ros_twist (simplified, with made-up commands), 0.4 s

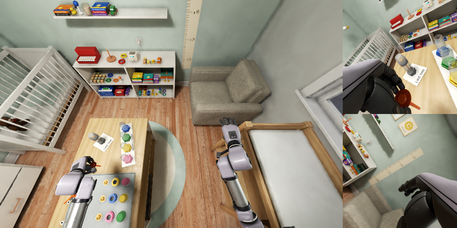R 408 -369 1163, 42 -38 -82, 89 2 45, 96, tips 15 -12 123, 26 105 124, 5 106 125, -16 106 122, -40 102 103. L 381 447 1041, 0 1 -100, -90 -44 0, 33, tips 15 -21 125, 23 -70 125, 5 -70 125, -12 -41 61, -27 -39 55. Base. Camera 224 -12 1800, 48 -9 -87, -19 -98 0

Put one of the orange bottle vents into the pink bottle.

right_twist: {linear: {x: 0.000, y: 0.000, z: 0.000}, angular: {x: 0.00, y: 0.00, z: 0.00}}
right_gripper: {position: 0.096}
right_thumb: {thumb_x: 0.000, thumb_y: 0.000, thumb_z: 0.000}
right_index: {index_x: 0.000, index_y: 0.000, index_z: 0.000}
right_middle: {middle_x: 0.000, middle_y: 0.000, middle_z: 0.000}
right_ring: {ring_x: 0.000, ring_y: 0.000, ring_z: 0.000}
right_little: {little_x: 0.000, little_y: 0.000, little_z: 0.000}
left_twist: {linear: {x: 0.070, y: -0.209, z: -0.001}, angular: {x: -0.01, y: 0.00, z: -0.72}}
left_gripper: {position: 0.019}
left_thumb: {thumb_x: 0.000, thumb_y: 0.000, thumb_z: 0.000}
left_index: {index_x: 0.000, index_y: 0.000, index_z: 0.000}
left_middle: {middle_x: 0.000, middle_y: 0.000, middle_z: 0.000}
left_ring: {ring_x: 0.000, ring_y: 0.000, ring_z: 0.000}
left_little: {little_x: 0.000, little_y: 0.000, little_z: 0.000}
cmd_vel: {linear: {x: 0.000, y: 0.000}, angular: {z: 0.000}}
